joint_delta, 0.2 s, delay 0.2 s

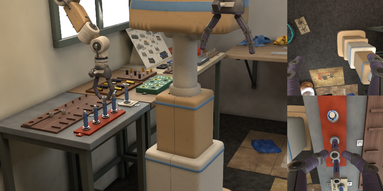R joints 13 75 -92 123 -17 -47 -167, 56 -376 99, -1 0 -100, 0 -100 0, 26, tips 0 -21 146, 0 21 146. L joints 117 48 -102 133 -84 19 -95, 294 285 415, 0 0 -100, 0 -100 0, 126, tips 0 75 146, 0 -74 147. Torso joints 732. Base. Camera 1383 713 641, -79 -53 -30, -54 84 -3

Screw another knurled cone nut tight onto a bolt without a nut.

R499499500500499499503491t500504500i500495500 B500500500
